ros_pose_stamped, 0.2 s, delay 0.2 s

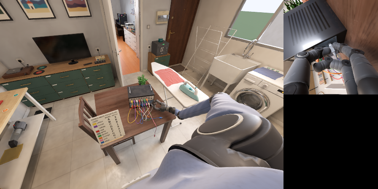R 728 -587 819, 88 46 -15, -34 37 -87, 0, tips 0 -11 167, 15 13 177, -15 -25 119. Base. Camera 123 -55 1737, 61 -39 -69, -54 -84 0
pose: {position: {x: 0.7276, y: -0.5872, z: 0.8188}, orientation: {x: -0.530, y: 0.540, z: -0.188, w: 0.626}}
gripper: {position: 0.0000}
thumb: {thumb_x: 0.0000, thumb_y: -0.0107, thumb_z: 0.1668}
index: {index_x: 0.0152, index_y: 0.0135, index_z: 0.1772}
middle: {middle_x: -0.0152, middle_y: -0.0254, middle_z: 0.1192}
base: {forward: 0.0000, left: 0.0000, turn_left: 0.000}

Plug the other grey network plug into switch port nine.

pose: {position: {x: 0.7299, y: -0.5857, z: 0.8189}, orientation: {x: -0.519, y: 0.559, z: -0.200, w: 0.615}}
thumb: {thumb_x: 0.0000, thumb_y: -0.0017, thumb_z: 0.1617}
index: {index_x: 0.0152, index_y: -0.0027, index_z: 0.1704}
middle: {middle_x: -0.0152, middle_y: -0.0254, middle_z: 0.1190}
base: {forward: 0.0000, left: -0.0001, turn_left: 0.000}
